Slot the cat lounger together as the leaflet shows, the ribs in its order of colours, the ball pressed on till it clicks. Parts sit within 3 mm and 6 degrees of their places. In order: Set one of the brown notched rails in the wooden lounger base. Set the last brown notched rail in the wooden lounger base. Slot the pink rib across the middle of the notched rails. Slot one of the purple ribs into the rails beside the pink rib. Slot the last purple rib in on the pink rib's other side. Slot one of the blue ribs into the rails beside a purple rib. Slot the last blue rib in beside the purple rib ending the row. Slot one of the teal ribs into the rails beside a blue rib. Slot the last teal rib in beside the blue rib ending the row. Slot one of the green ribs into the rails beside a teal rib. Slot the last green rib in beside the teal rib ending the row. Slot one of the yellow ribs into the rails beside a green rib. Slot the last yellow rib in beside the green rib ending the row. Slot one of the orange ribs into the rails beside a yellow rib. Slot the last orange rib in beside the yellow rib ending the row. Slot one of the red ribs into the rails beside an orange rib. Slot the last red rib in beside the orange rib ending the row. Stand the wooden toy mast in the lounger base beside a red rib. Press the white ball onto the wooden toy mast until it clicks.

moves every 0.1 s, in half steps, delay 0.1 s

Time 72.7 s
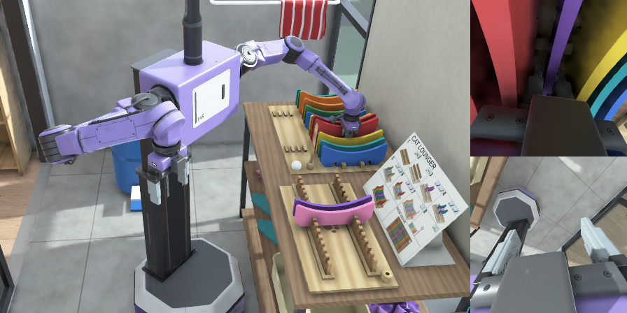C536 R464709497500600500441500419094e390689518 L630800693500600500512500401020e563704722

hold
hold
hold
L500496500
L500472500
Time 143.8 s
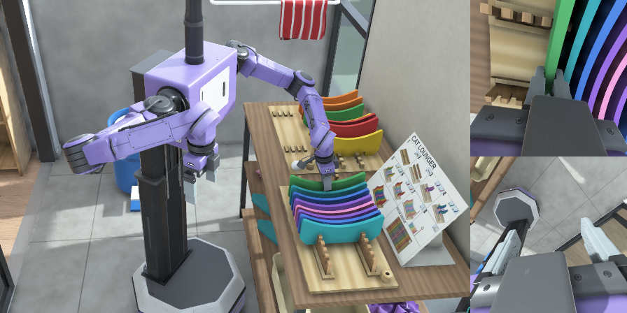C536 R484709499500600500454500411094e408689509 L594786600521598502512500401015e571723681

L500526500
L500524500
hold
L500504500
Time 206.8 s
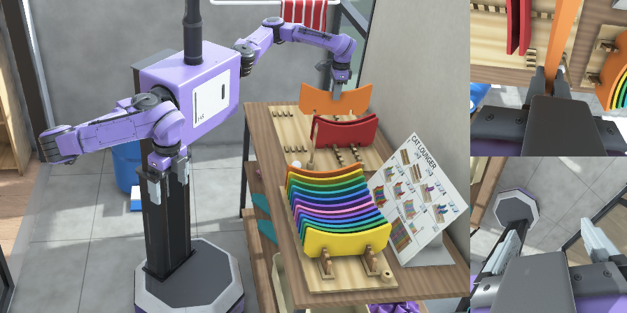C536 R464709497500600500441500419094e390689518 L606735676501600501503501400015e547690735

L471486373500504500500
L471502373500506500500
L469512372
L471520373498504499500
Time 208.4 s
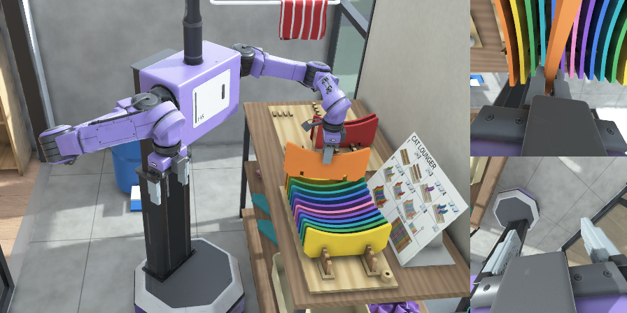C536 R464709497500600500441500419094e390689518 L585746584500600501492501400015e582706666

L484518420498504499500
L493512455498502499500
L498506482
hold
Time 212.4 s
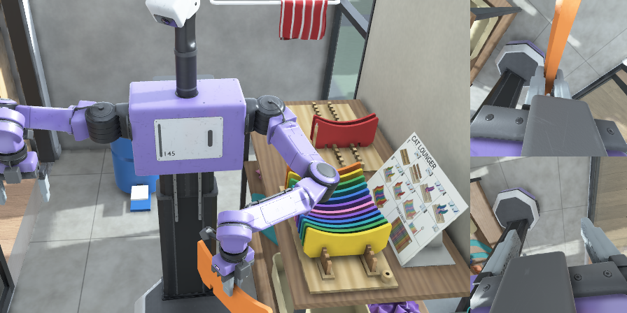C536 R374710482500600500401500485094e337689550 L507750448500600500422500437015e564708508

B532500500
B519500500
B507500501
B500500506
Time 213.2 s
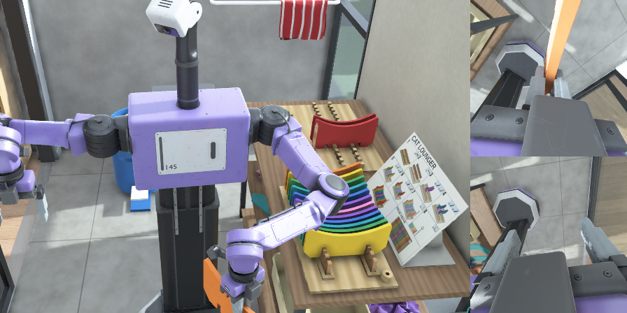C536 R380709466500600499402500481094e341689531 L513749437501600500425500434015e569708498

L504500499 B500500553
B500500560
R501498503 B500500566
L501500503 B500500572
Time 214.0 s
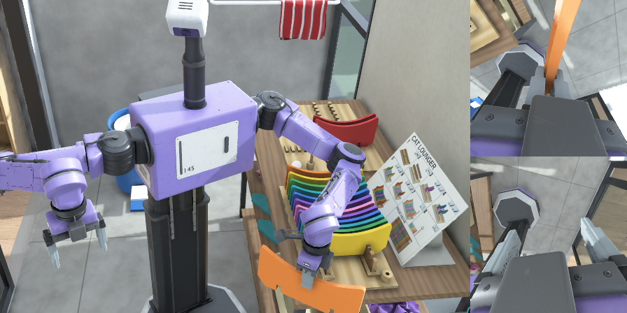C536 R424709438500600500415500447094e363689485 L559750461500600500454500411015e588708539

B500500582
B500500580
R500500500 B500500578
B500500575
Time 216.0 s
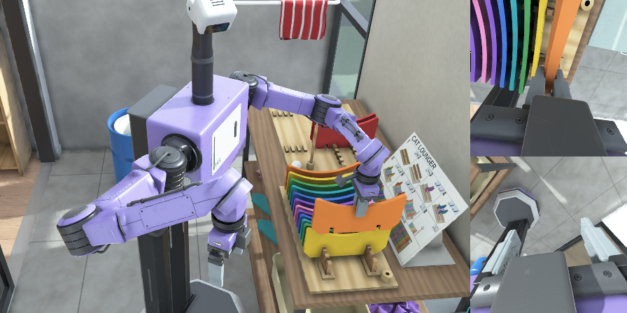C536 R502709434500600500459500409094e425689439 L602752528500600500512500401015e583708608

L498586499e486552503
L499582502e487550502
L499566502
L500538500
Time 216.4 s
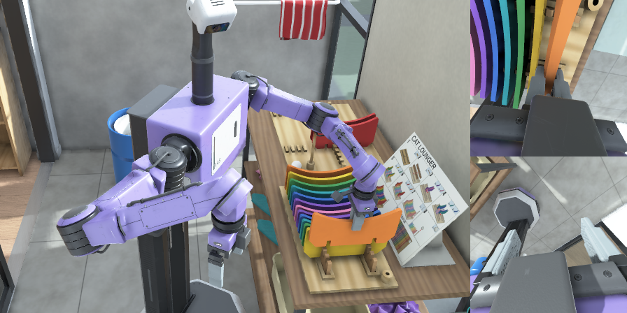C536 R502709434500600500459500409094e425688439 L602766528500600500512500401015e581716608

hold
hold
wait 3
L499498502
hold
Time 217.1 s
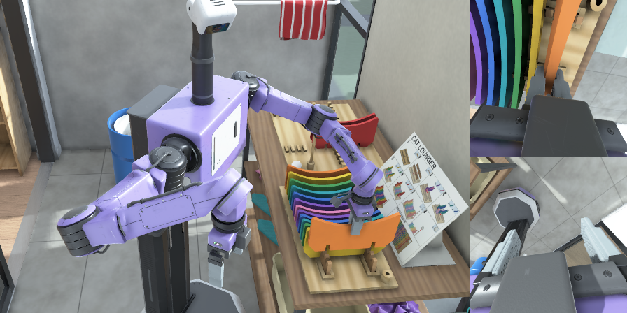C536 R502709434500600500459500409094e425689439 L602770528500600500512500401015e580718608

L499498502
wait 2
L499508502
L497518501
L497528501
L500532500
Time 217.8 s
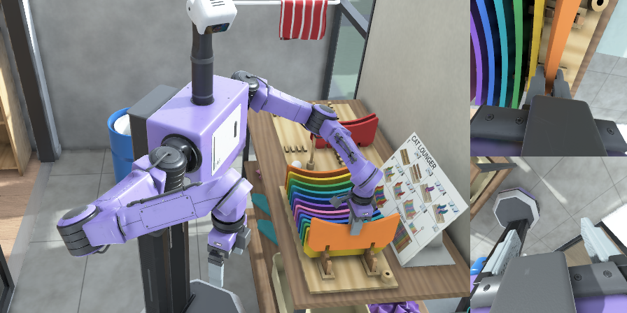C536 R502709434500600500459500409094e425689439 L601771528500600500512500401015e580719609

L501532503e492518504
L499532504e492520504
L499528502e491520501
L501520498e495510496
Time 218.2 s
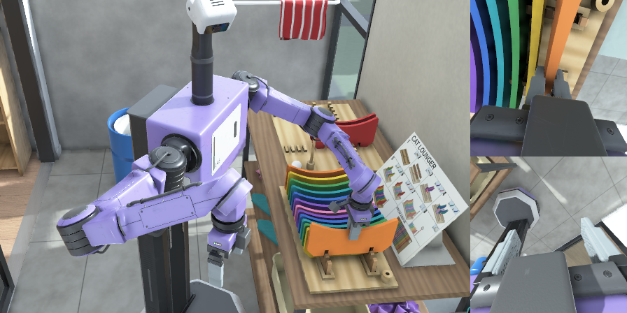C536 R502709434500600500459500409094e425689439 L601777528500600500512500401015e579722609

L501514496
L502508494
L501506498
L499504502
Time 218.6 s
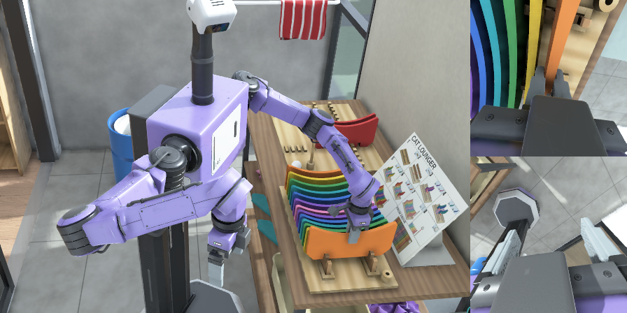C536 R502709434500600500459500409094e425689439 L601780528500600501512501401015e578723608

L499504504
L498504506
L499506502
L500510500499500502500
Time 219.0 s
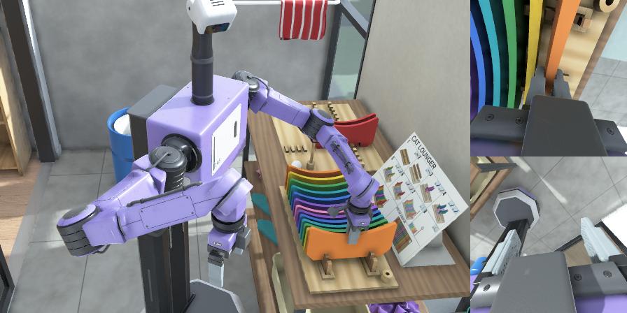C536 R502709434500600500459500409094e425689439 L601780528501600500512500401015e578723609

L501518498
L501524498
L499526497
L498524499
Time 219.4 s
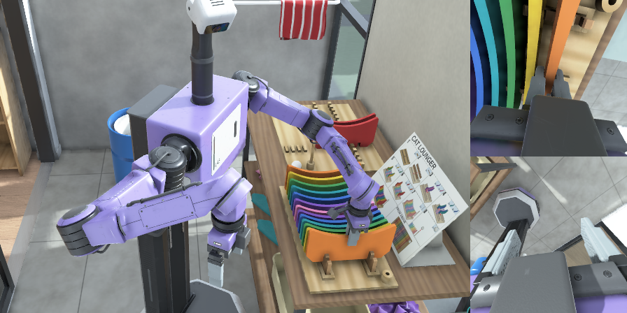C536 R502709434500600500459500409094e425689439 L601783528500600500512500401015e578724608

hold
L500504500
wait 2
L499504502499500502510
L499504502499500502505e496510501
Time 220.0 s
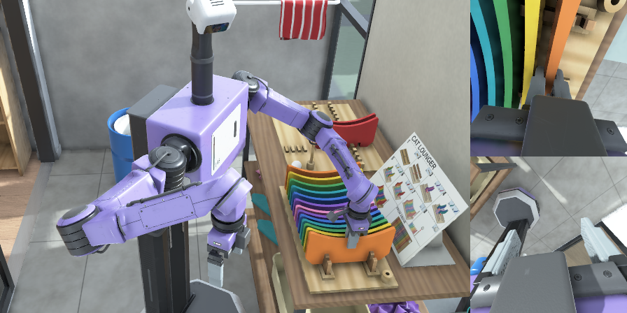C536 R502709434500600500459500409094e425689439 L601785528500600500512500401015e577725608

hold
hold
hold
L500504500
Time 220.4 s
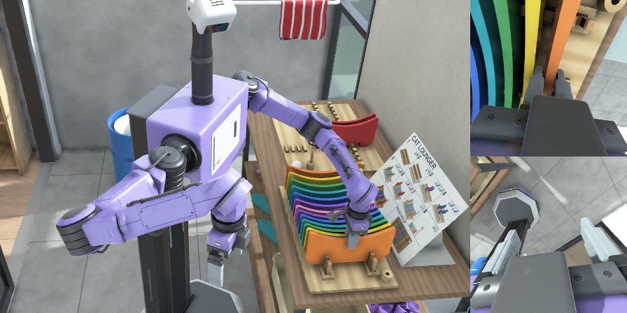C536 R502709434500600500459500409094e425689439 L601785528500600500512500401020e577726608

L501494498500500500500
L500472500
L500442500
L501408503e518458509
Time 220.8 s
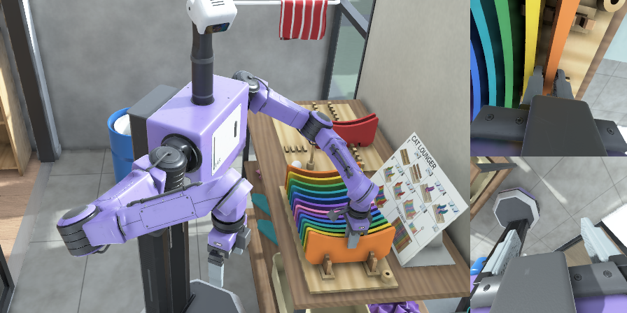C536 R502709434500600500459500409094e425689439 L601783528500600500512500401020e577725608

L500390511e520452516
L501402545e517460542
L501430581e510468578
L503466611501500498500e500482606
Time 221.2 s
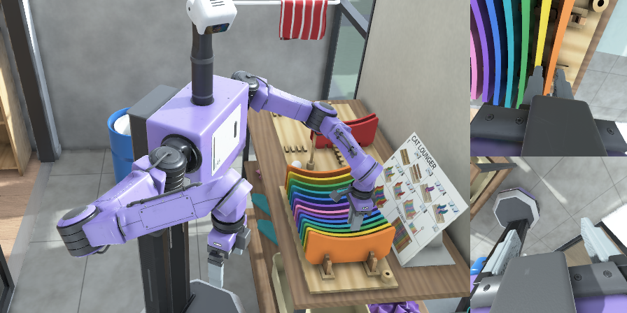C536 R502710434500600500460500409094e425689439 L601765532500600500512500401020e580717612

L503488627e489492615
L503502633e478494622
L503504633503500499500e468492620
L504504631e460486617
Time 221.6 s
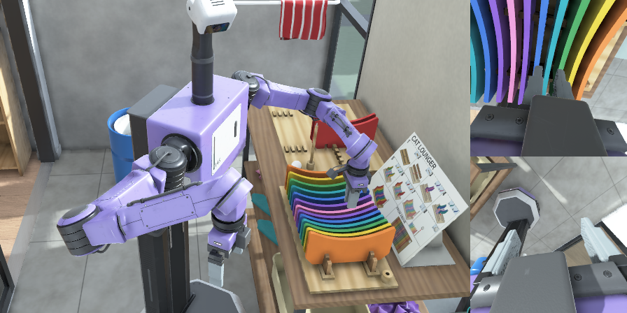C536 R502709434500600500459500409094e425689439 L602763554502600499512499401020e579715632

L503504633503500499500e451482614
L503506633e444476609
L503506633501500498500e437468605
L503506633e431462598
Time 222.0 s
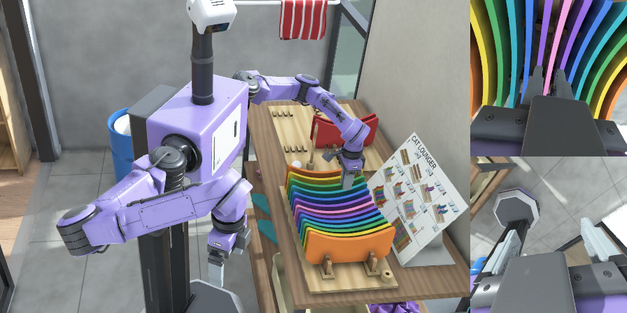C536 R502709434500600500459500409094e425689439 L603763578503600500512499401020e571712653

L503504633501500498500
L504504631503500499500
L504502631
L504504631501500498500
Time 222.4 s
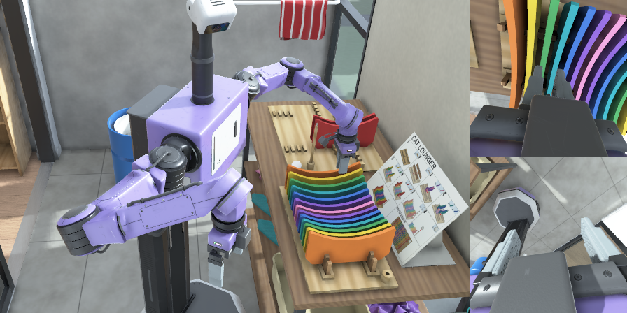C536 R502709434500600500459500409094e425689439 L604764602504600500511499401020e557704670

L502504630501500498500
L502504630
L505504629501500498500
L505504629501500498500e432448524
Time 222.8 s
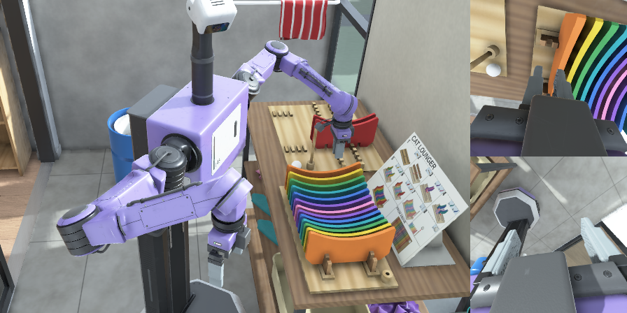C536 R502709434500600500459500409094e425689439 L604765626505600500511499401020e543693680

L505502629e439450516
L504502631501500498500
L505502629
L503504628501500498500
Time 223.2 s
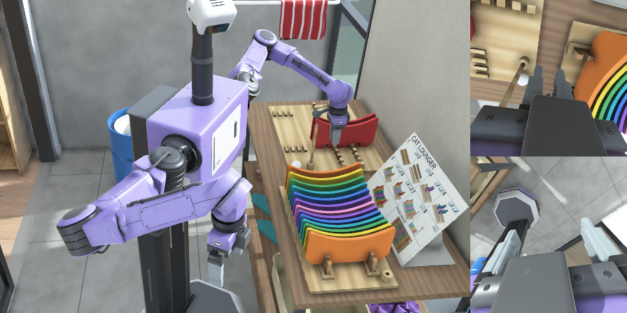C536 R502709434500600500460500409094e425689439 L605766649507600500511499401020e531684684

L503504628501500496500
L502504630
L504504631
L504504631
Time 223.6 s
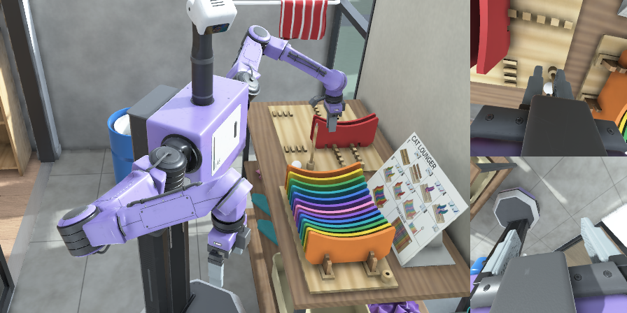C536 R502709434500600500460500409094e425689439 L606766673508600500511499401020e524681685

L505504629501500498500
L505504627501500496500
L503506622
L502520594
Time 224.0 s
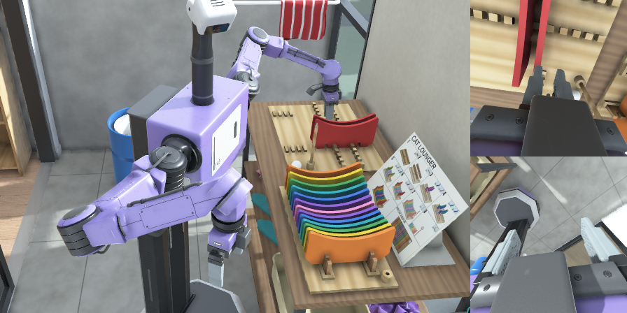C536 R502709434500600500459500409094e425689439 L607767696509600500511499401020e523682686

L501532562
L501530528
hold
hold
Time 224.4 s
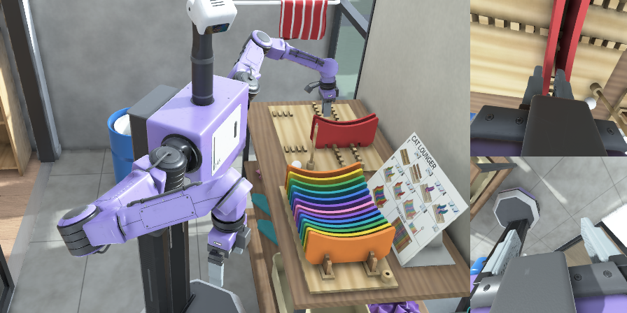C536 R502709434500600500459500409094e425689439 L607772707510600500511499401020e526686685

hold
hold
hold
hold
L501500498
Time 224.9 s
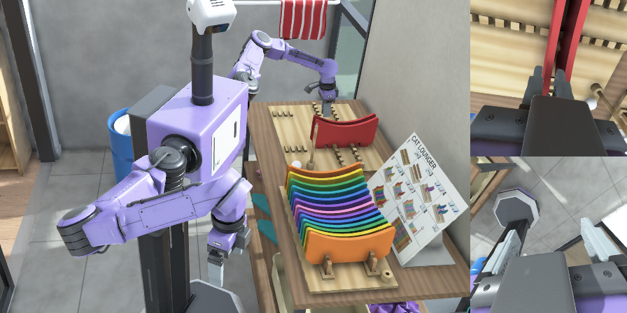C536 R502709434500600500459500409094e425689439 L607772707510600501511499401020e526686685

hold
hold
L500500500
hold
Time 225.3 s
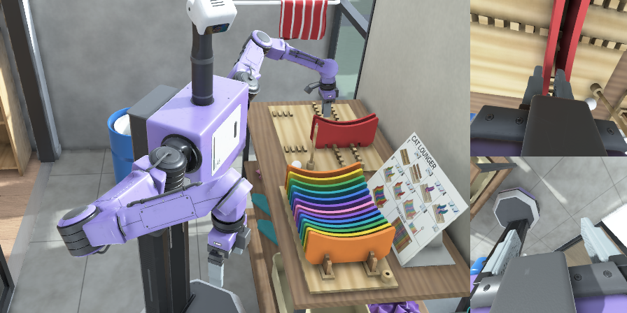C536 R502709434500600500459500409094e425689439 L607772707510600501511499401020e526686685

hold
L521512501
L543526505
L569542508501498498500
L583550511
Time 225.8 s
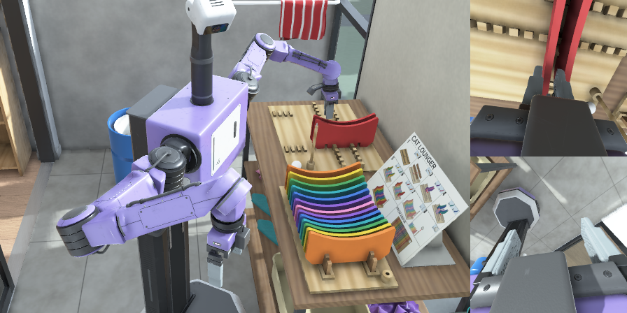C536 R502709434500600500459500409094e425689439 L611775708510600500511499401020e530688685

L582550508
L570548506
L549542505503500499500
L533538503
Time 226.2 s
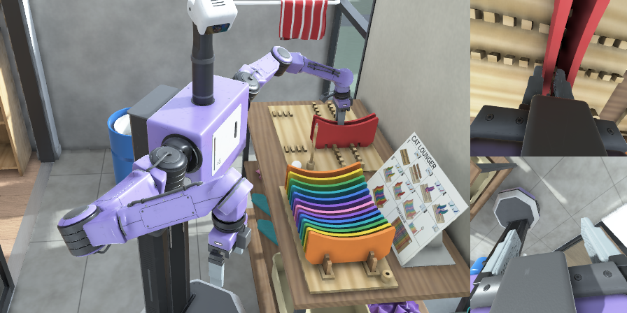C536 R502709434500600500459500409094e425689439 L625784709510599500512499401020e545698679

L516524504
hold
L501502503
hold
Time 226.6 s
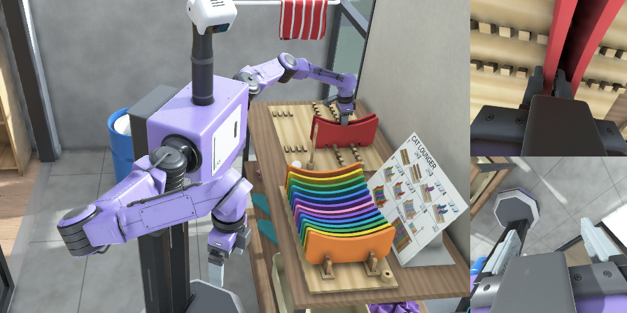C536 R502709434500600500459500409094e425689439 L628788709511599501512500401020e552703675

L500500500500500500487
hold
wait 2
L500496500
L500472500
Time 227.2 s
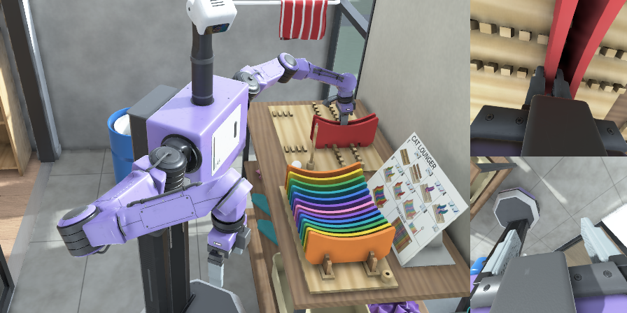C536 R502709434500600500459500409094e425689439 L628788709511599501512500401015e552703675

L500440500
L500404500
L498380499
L498366499
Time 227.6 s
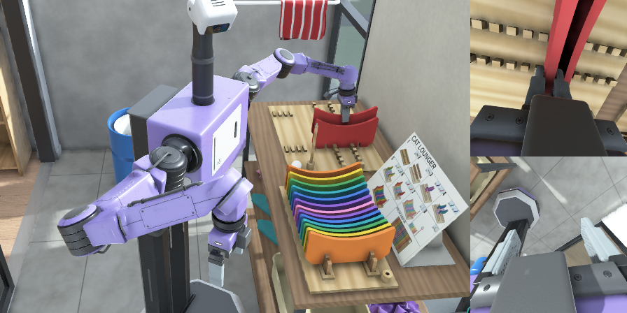C536 R502709434500600500459500409094e426689439 L628776709511599501512500401015e549699677

L499366497
L498372482
L495380462e475478510
L491402429e468478512
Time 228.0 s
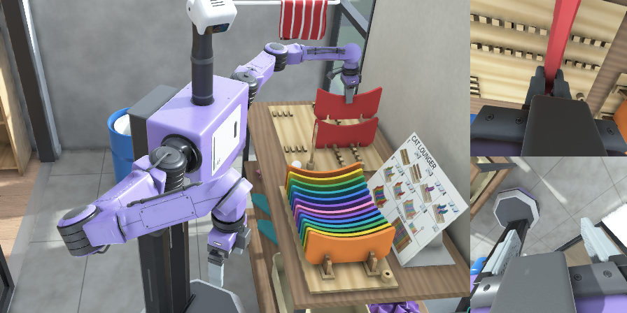C536 R502709434500600500459500409094e425689439 L628752708511599501512500401015e543695680

L486422402e466478513
L483442381
L483448375
L484454373
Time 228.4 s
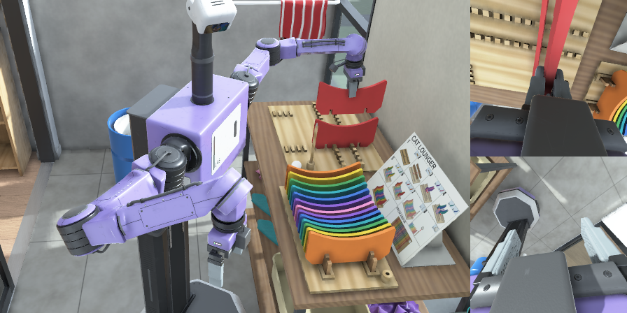C536 R502709434500600500459500409094e425688439 L626738691511599502512501401015e537691683

L482458372
L483464371
L482470366
L483484364
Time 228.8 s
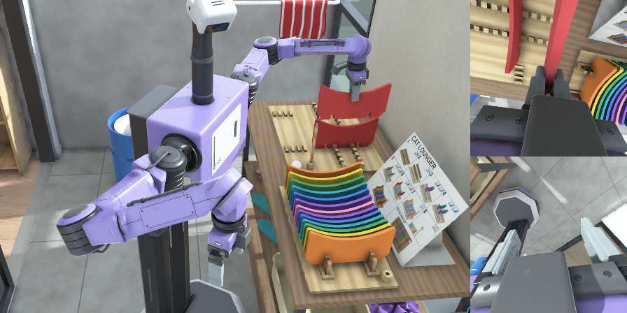C536 R502709434500600500459500409094e425688439 L622731668511599502512501401015e535690684

L482494362
L481504364
L481508364
L482510366
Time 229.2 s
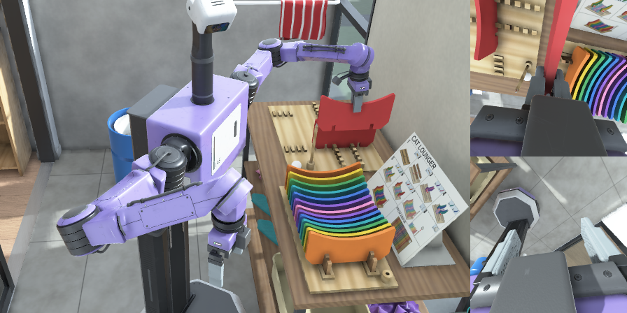C536 R502709434500600500459500409094e425688439 L619729644511599502512501401015e540691682

L482510366
L482510366
L482510366e567524454
L482510366e571528445
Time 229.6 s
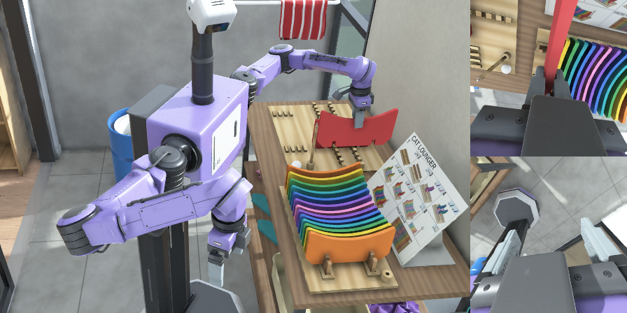C536 R502709434500600500459500409094e425688439 L616731619511599502512500401015e550694677

L481510368e573530439
L481510368
L481510368
L481508368
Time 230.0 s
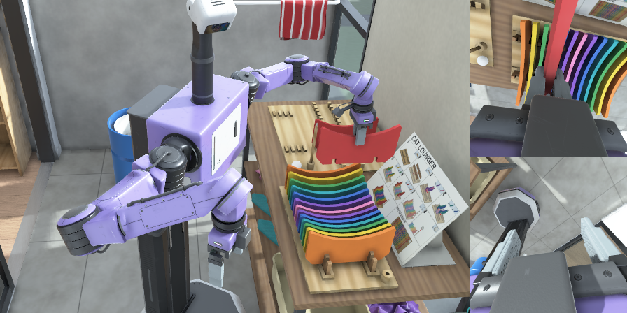C536 R502709434500600500459500409094e425688439 L613733595511599502512500401015e563699666

L481508368e563514408
L481508368
L480510367
L481510368e545504391
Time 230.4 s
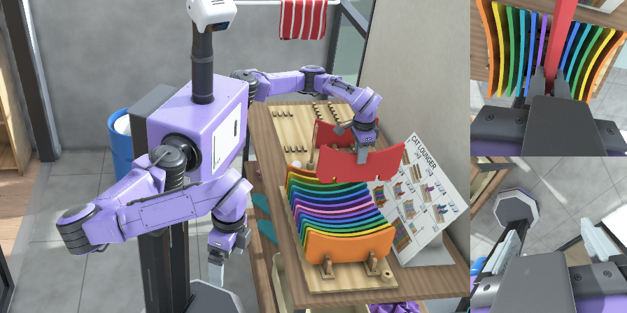C536 R502709434500600500460500409094e425688440 L609735571510599502512501401015e575701649

L481508368e537502390
L481510368e529504385
L481508368e519504382
L481512368e510504376
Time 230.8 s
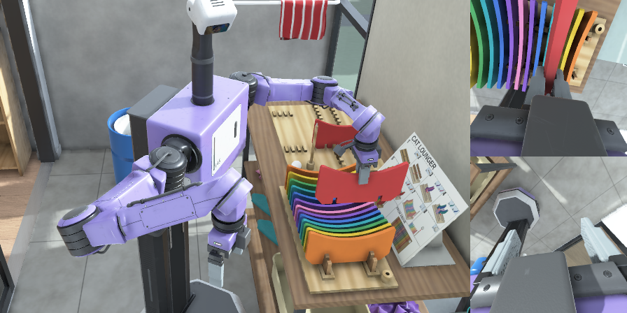C536 R502709434500600500459500409094e425689439 L606737547510599502512501401015e582701629

L482518372e500510381
L486544391
L491578414
L495608449e483564458
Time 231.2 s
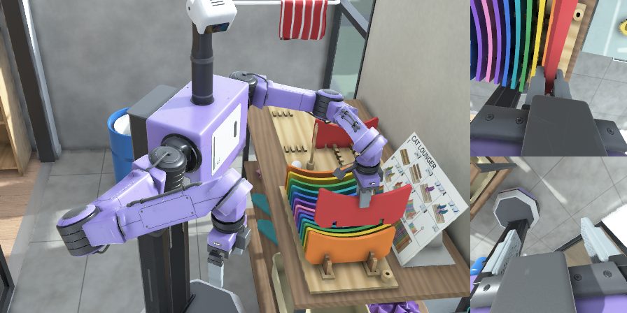C536 R502710434500600500459500409094e425689439 L603742525510599502512501401015e583702607

L499622480e484572486
L501610498e485566501
L502586505e489548502
L501552503
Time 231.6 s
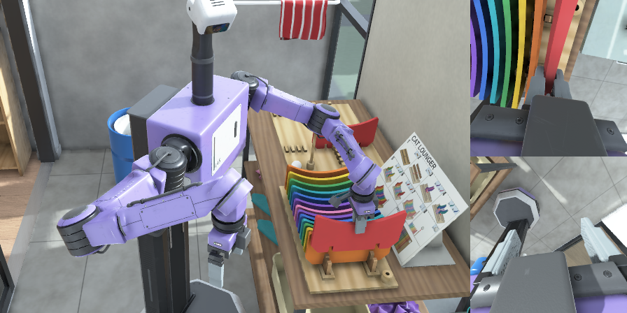C536 R502709434500600500459500409094e425689439 L602762520511599502512500401015e580713601

L501524503
hold
hold
hold
hold
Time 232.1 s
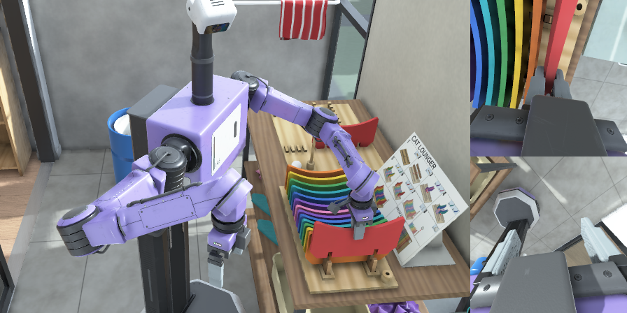C536 R502709434500600500459500409094e425689439 L602767520511599501512500401015e579717602

hold
L499498502
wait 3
L502506501
L502516501
L500526500
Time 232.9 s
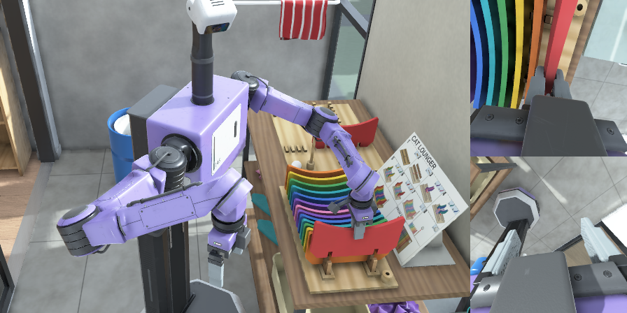C536 R502709434500600500459500409094e425689439 L602767521511599501512500401015e579717602

L500532500
L499532502
L498532506
L499528504e493518502
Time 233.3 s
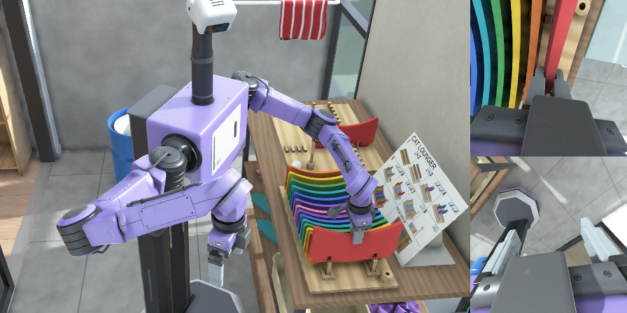C536 R502709434500600500459500409094e425689439 L602773521511599501512500401015e579719602

L500522500
L501516496
L502510494
L501508498
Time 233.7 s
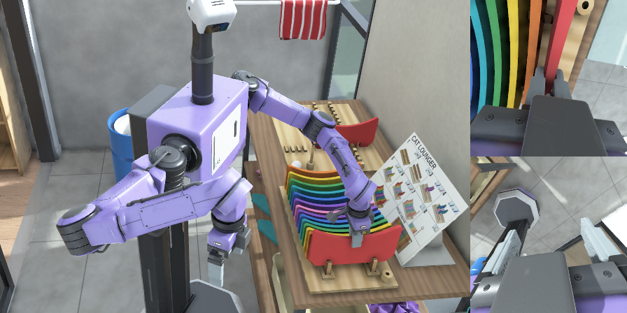C536 R502709434500600500459500409094e425688439 L602776521511599502512500401015e578721602

L499504502
L501506504
L500506506
L501508503
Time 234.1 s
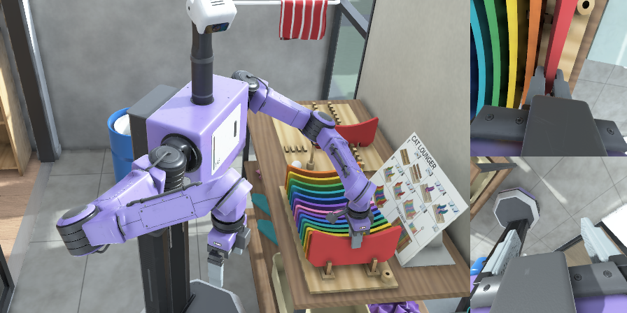C536 R502709434500600500459500409094e425688439 L602777521511599501512500401015e578721602

L500510500
L501518498
L500524500
L502528501
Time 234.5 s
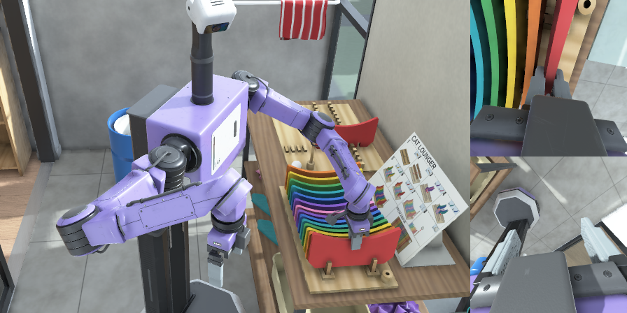C536 R502709434500600500459500409094e425688439 L602779521511599501512500401015e577722602

L502526501
L502516501
L500504500
Le497508501
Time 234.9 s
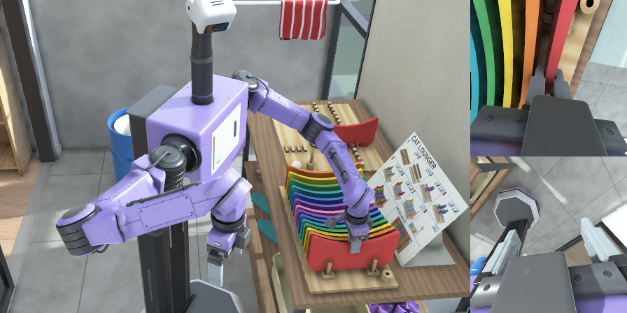C536 R502709434500600500459500409094e425688439 L602782520511599501512500401015e577723601

hold
hold
hold
L502502501500500500510
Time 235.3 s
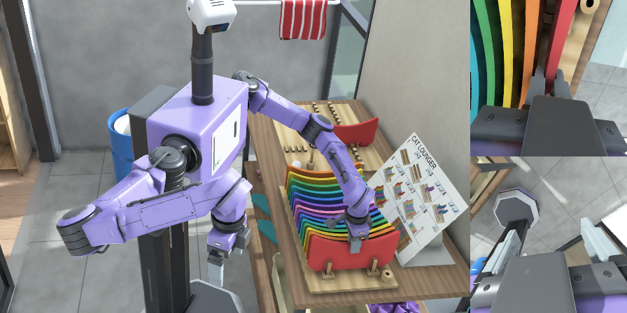C536 R502709434500600500459500409094e425689439 L602782520511599501512500401015e577724601

L502502501500500500505
hold
hold
L498494499
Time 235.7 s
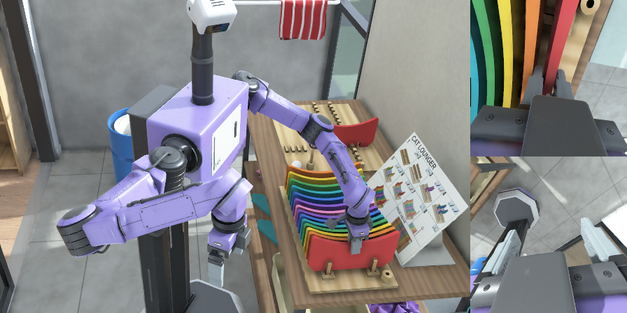C536 R502709434500600500459500409094e425689439 L603783521511599501512500401020e577724601

L498472499
L499444502
L501410503e515462505
L500394511e517456511
